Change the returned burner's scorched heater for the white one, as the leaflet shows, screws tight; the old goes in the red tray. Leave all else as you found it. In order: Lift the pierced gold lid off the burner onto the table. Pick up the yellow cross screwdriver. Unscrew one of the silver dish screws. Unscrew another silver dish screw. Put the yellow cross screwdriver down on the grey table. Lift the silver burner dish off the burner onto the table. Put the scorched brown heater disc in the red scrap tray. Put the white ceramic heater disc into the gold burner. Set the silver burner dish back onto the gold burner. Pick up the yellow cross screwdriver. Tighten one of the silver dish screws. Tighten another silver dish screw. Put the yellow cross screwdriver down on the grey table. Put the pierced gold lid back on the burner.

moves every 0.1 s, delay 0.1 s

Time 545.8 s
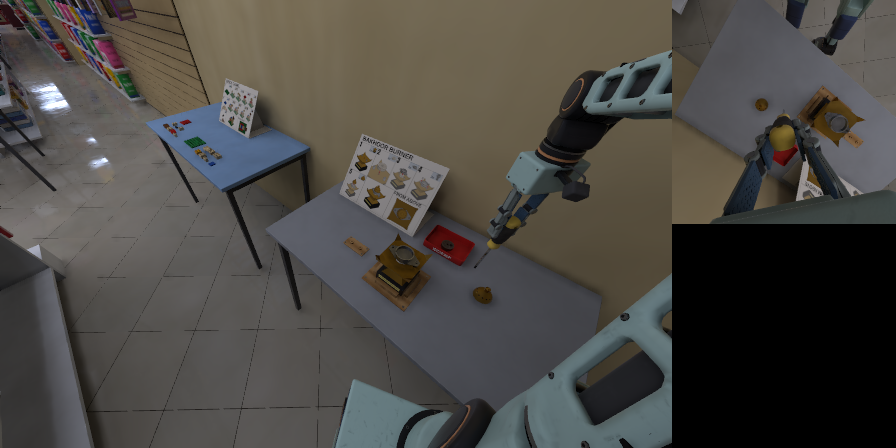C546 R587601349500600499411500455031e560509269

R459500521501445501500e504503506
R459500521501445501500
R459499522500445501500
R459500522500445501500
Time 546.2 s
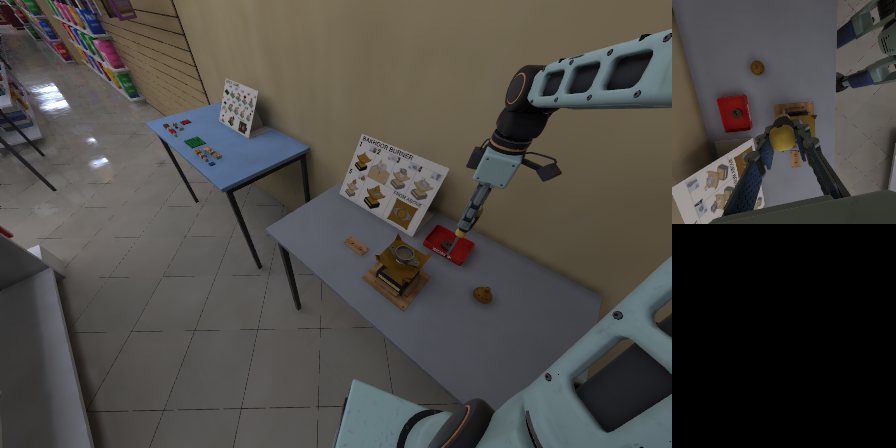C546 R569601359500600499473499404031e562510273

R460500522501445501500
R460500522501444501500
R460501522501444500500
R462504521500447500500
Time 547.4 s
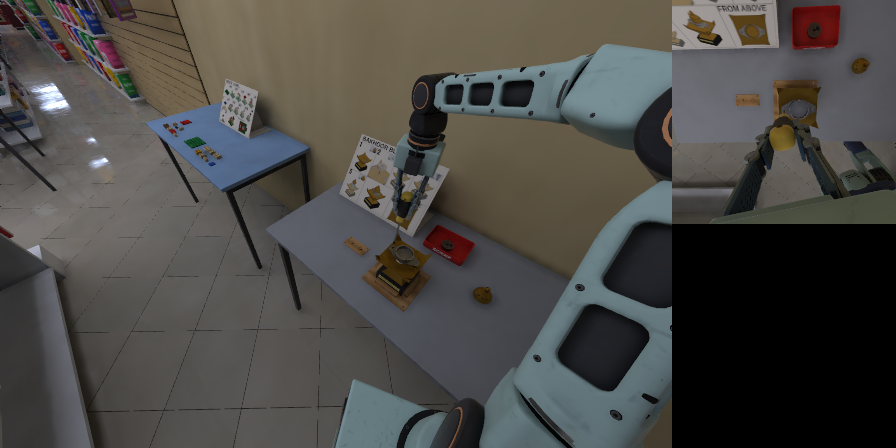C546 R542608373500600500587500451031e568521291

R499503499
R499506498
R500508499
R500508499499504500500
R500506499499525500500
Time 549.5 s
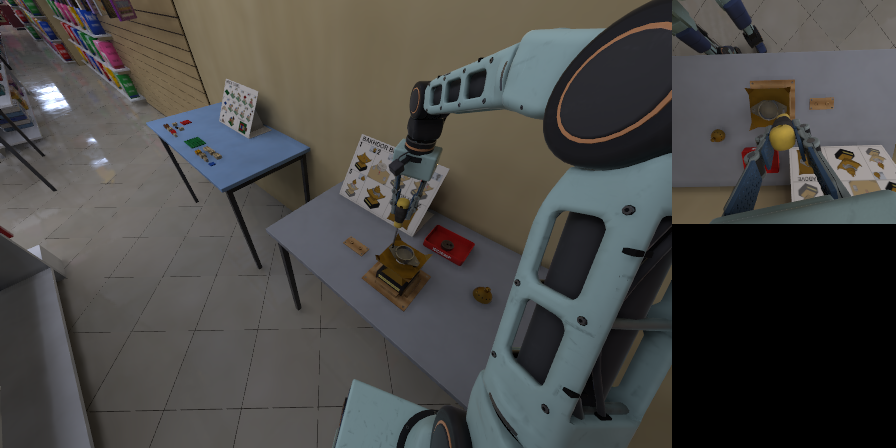C546 R541611373500600500427500569031e546514290

R500504501500560499500
R501504500500561499500
R501504500500561500500
R501504500500560499500
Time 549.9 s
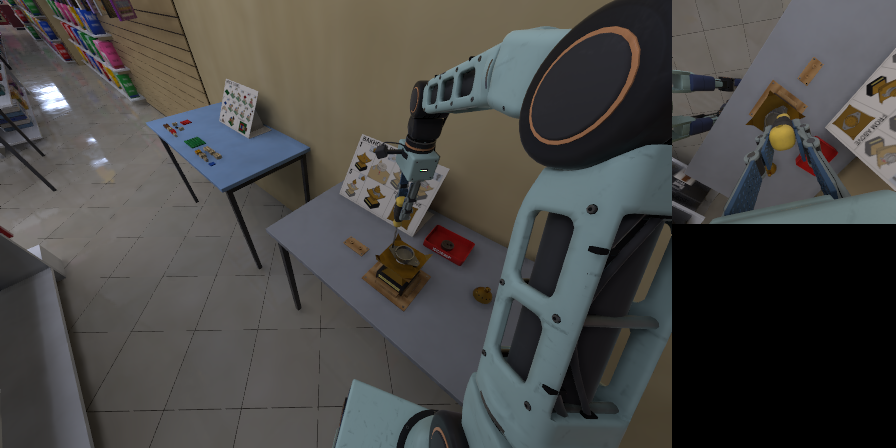C546 R542611373499600500519500598031e541514290

R500504500500557499500
R500504500500536499500
R501504500500513499500
R501504500500503500500
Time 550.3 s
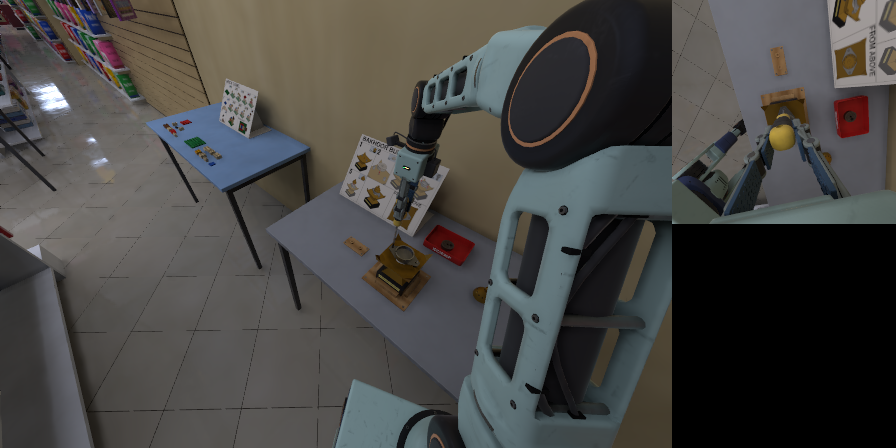C546 R542611373500600500566500575031e538514290

hold
hold
R500499500500497499500
R500495500500490499500
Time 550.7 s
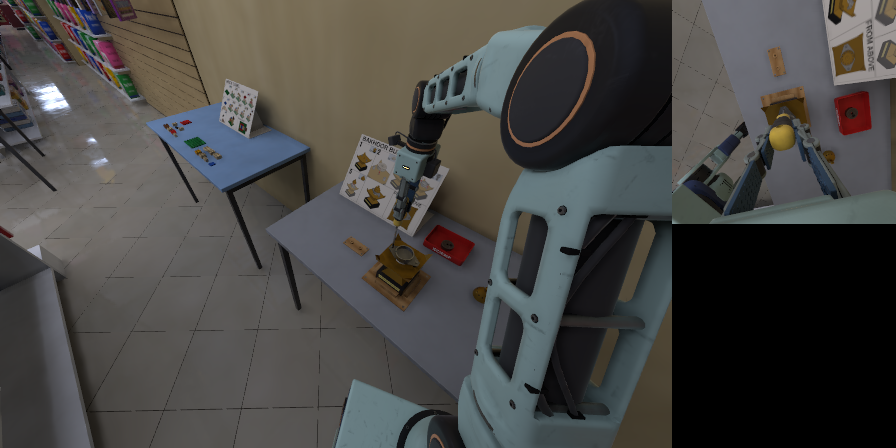C546 R542611373500600500566500575031e538514290

R500494501500471500500
R499495501500452500500e511500500
R499498501500443500500
R499499500500442501500
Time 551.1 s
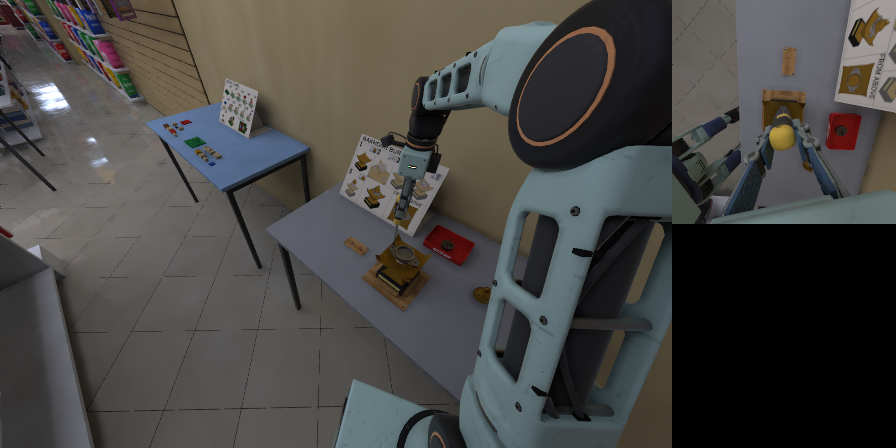C546 R541609373500600500521500598031e542514289

R499500500499441501500
R499500500499440500500
R499500500500441501500
R500500499500441501500
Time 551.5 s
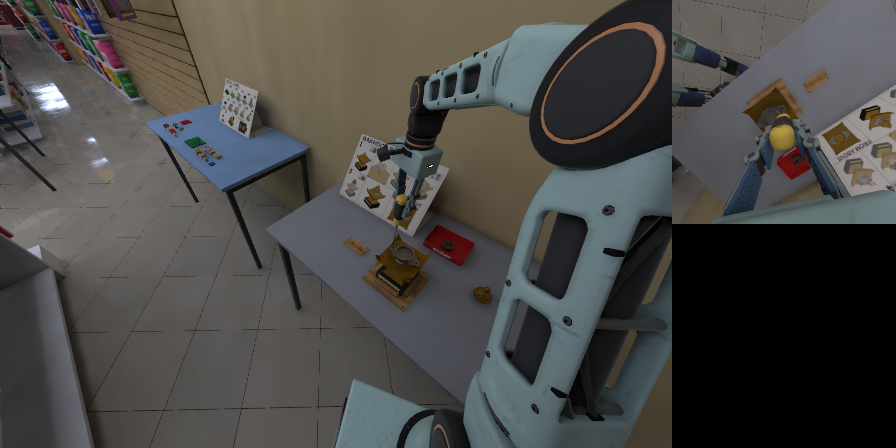C546 R541609373500600500429500571031e546514289

R500500499500441501500
R500500500500440500500
R500500499500441500500
R500500499500441500500
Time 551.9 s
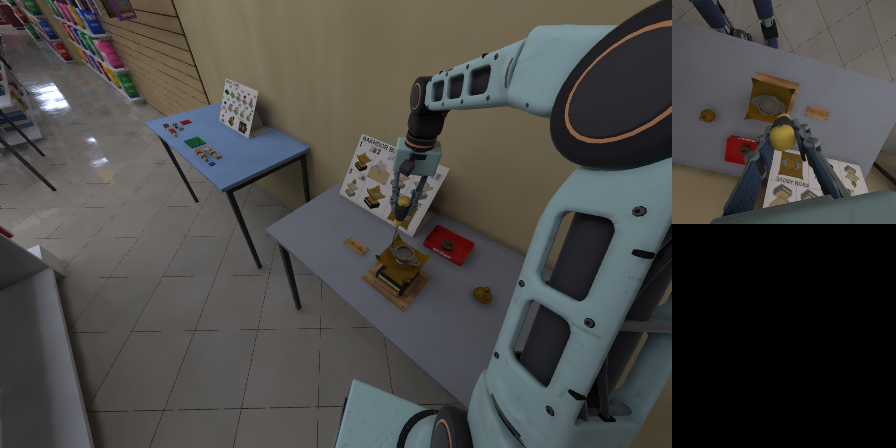C546 R541609373500600500400500501031e550515289

R500500499500441500500
R500500499499441500500e515503501
R500500499499441500500
R501500500500440501500
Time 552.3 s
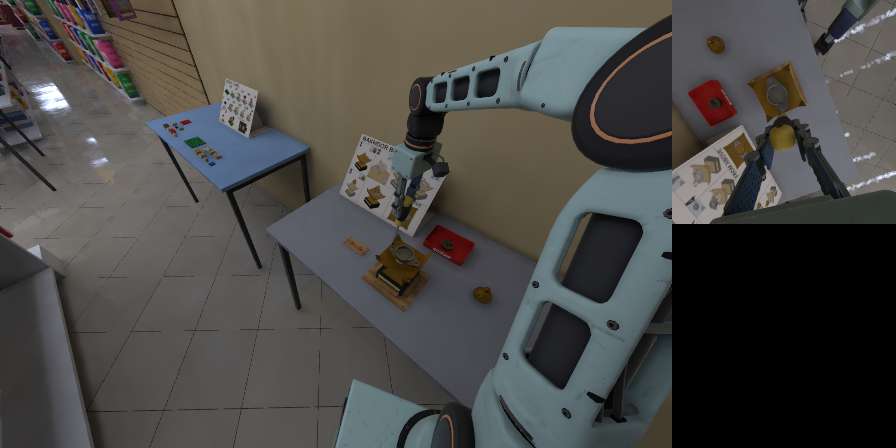C546 R541609373500600499435500424031e555516290

R501500500500440501500
R501500499500441501500
R501500500500441500500
R501500500500440500500
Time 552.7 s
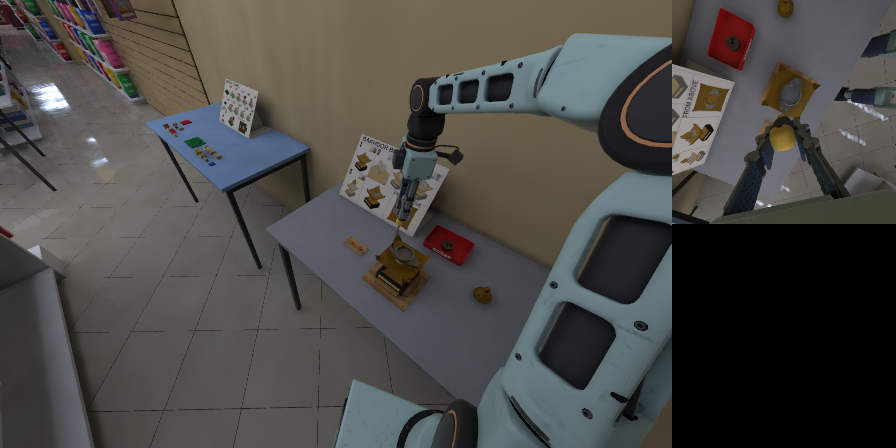C546 R542610372500600500519500402031e561518290

R501500500500441500500
R501500500500446501500
R500500500500465501500
R500500500
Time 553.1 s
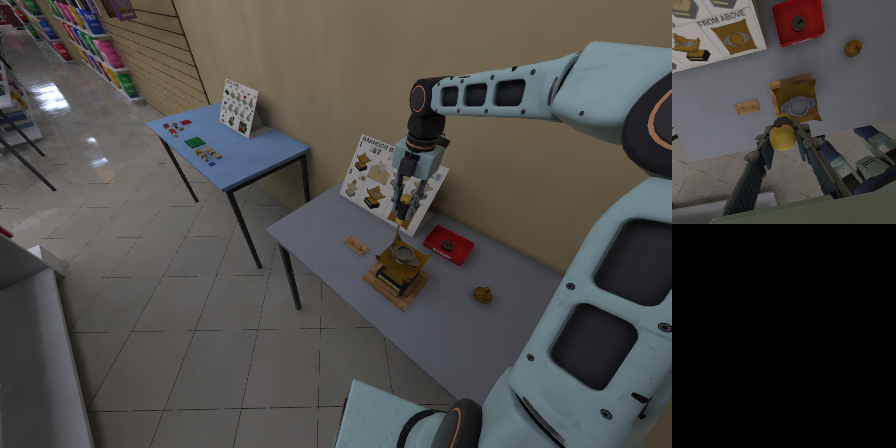C546 R542610372500600500585500447031e567520291

hold
R500500500500500500500
hold
R500501500
R500504500
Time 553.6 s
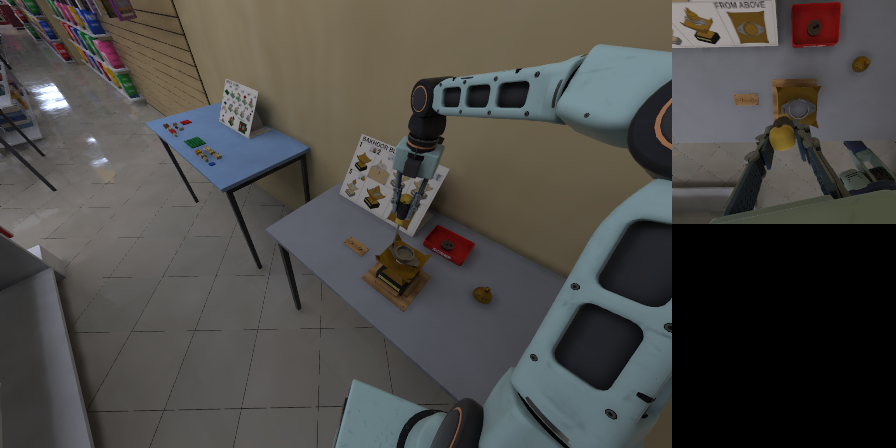C546 R542610373500600500587500451031e567520291

R500507500500504500500
R500506500500525500500
R499503499500547500500e489496499
R498503499500557499500
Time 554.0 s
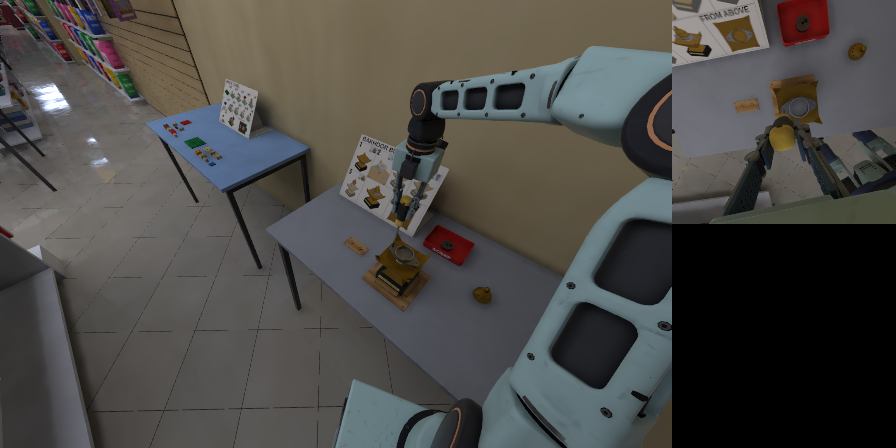C546 R542611373500600500565500424031e565519291

R498503500500561500500
R498503500500561500500
R498503501499561500500
R498503501500561500500
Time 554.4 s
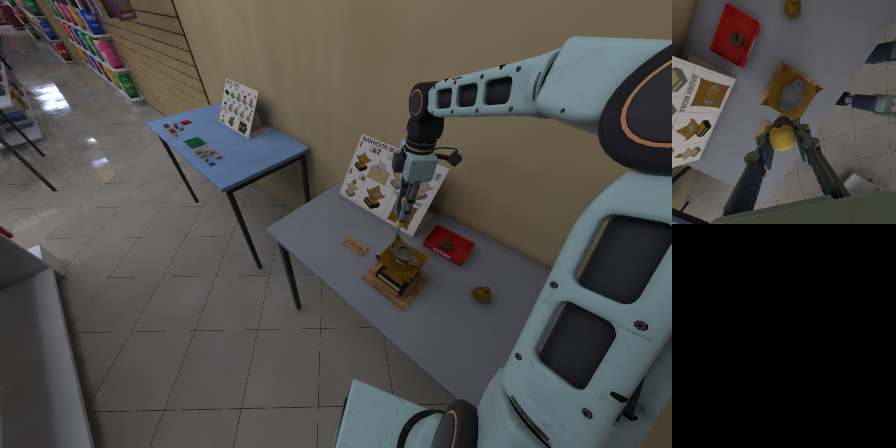C546 R541611373501600500470500405031e557517290

R498503501500561500500
R499503501500561501500
R499503502500560501500
R499503501501560500500
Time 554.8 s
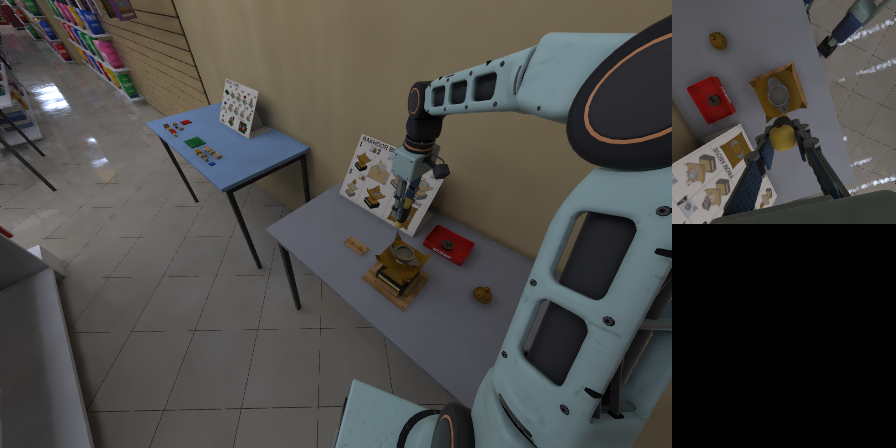C546 R541611373500600499407500464031e551516291

R499503501501560500500
R500503501501561500500
R500503502501561500500e493499501
R500503502501560500500
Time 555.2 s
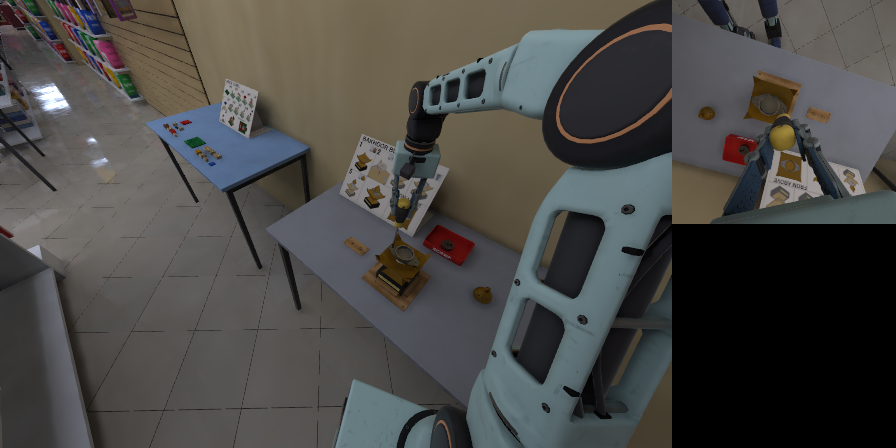C546 R541611373501600499409501540031e547515291

R500503501501561500500
R500503501501561500500
R500503501501560499500
R500503501501560500500
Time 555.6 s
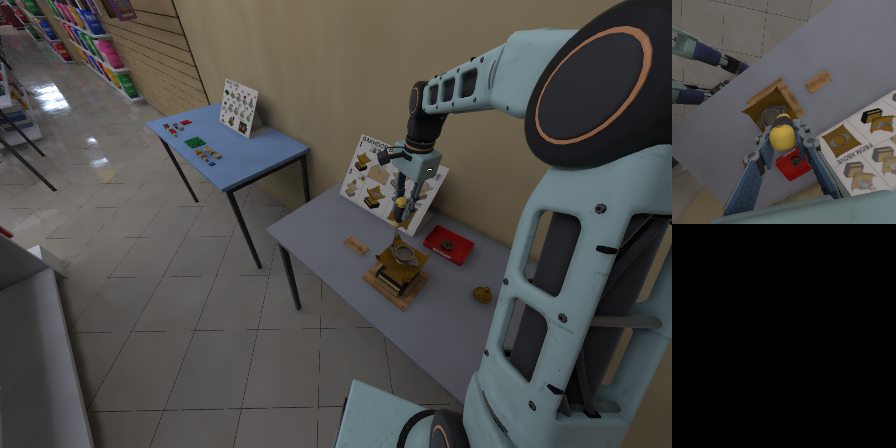C546 R541611373500600499474501597031e543514291

R501503500501561500500
R500503500501561500500
R500503500500557499500
R499503500500536499500
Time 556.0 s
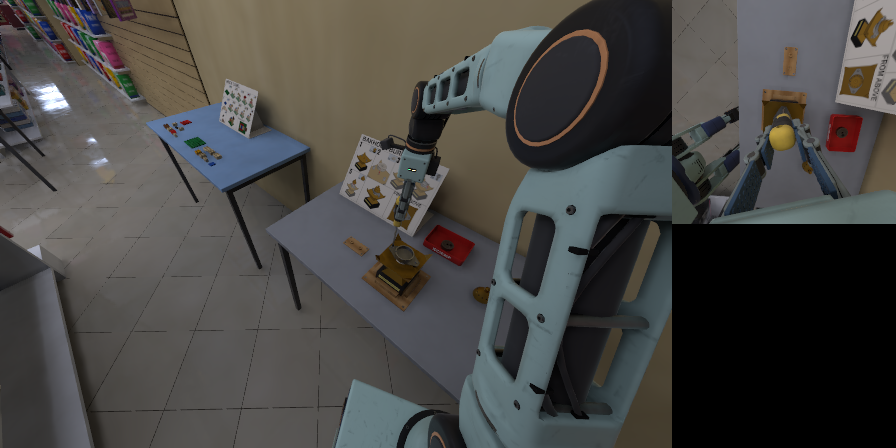C546 R542611373500600500558500581031e539514291

R500503500500513500500
hold
hold
R500498500500497500500
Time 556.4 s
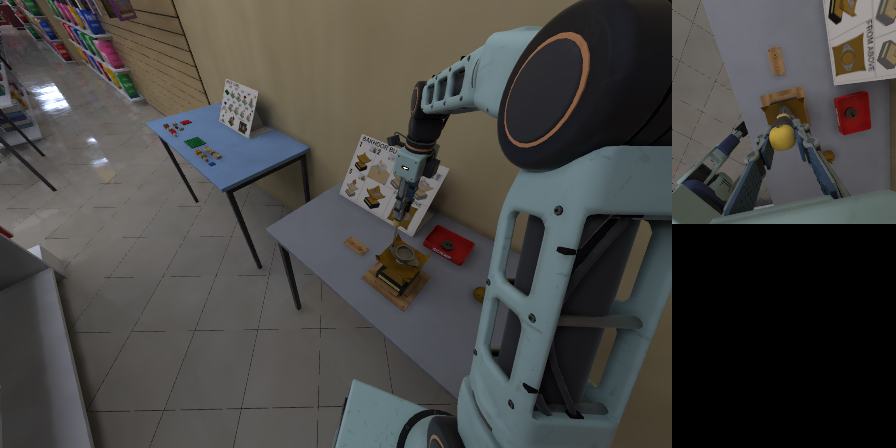C546 R542611373500600500567500574031e538514290

R499495500500491500500
R499494500500472500500
R500496500500452500500
R500498500500442501500
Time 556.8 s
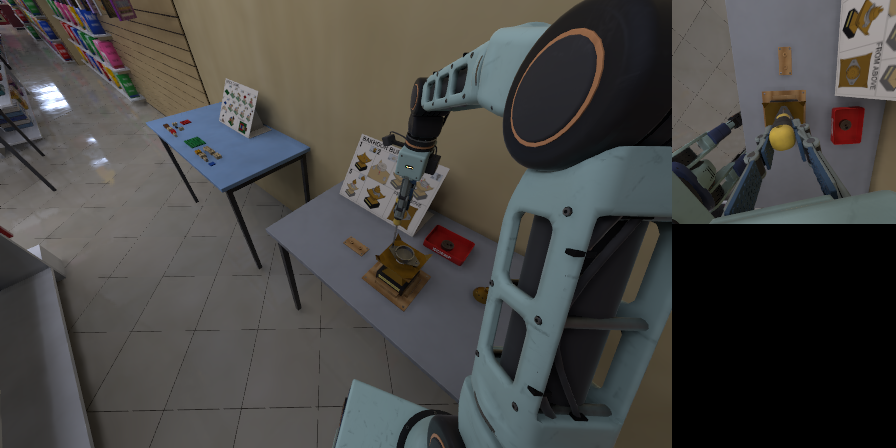C546 R542609373500600500522500598031e539514289

R500499500500441501500
R500499500500441501500
R499500500500441500500e512501500
R499500499500440500500
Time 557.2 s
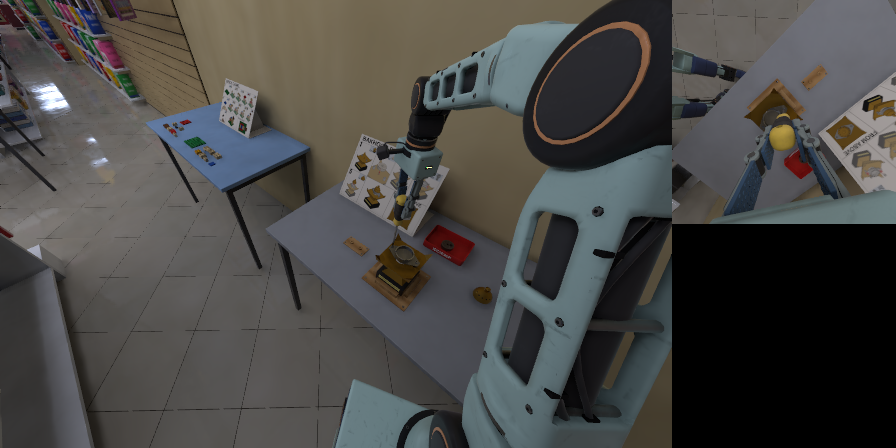C546 R541609373500600500438500579031e544514289

R500500499500441500500
R500500499499441501500
R500501499499441501500
R501501500500440501500
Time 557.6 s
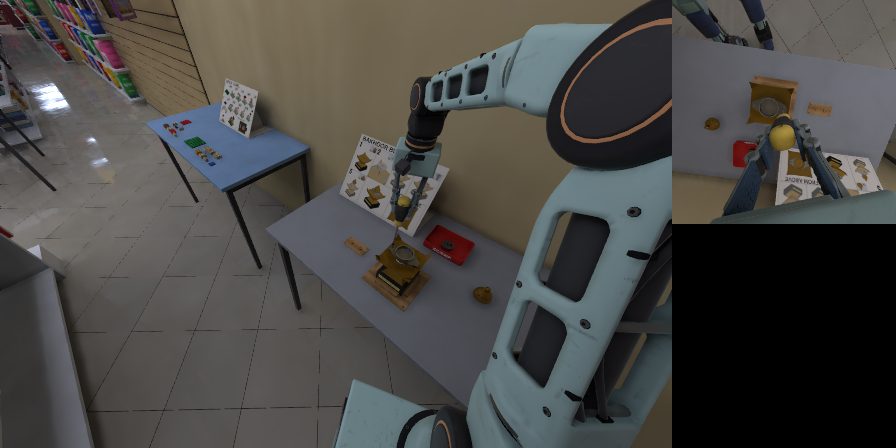C546 R541609373500600500401500513031e548514289

R501500499500441500500
R500499499500441500500
R500500500500441500500
R501500500500441500500
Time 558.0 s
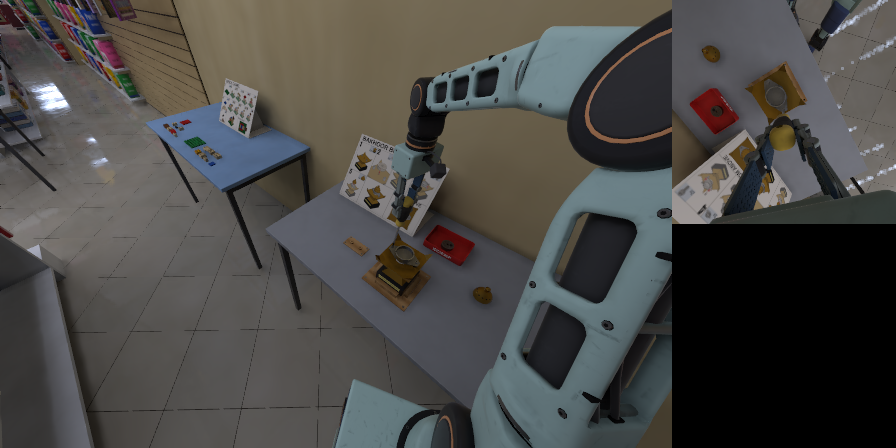C546 R542609372500600500428500431031e553515289

R501500500500441501500e516504501
R501500500500441501500
R501500501500441500500
R500500501500440500500
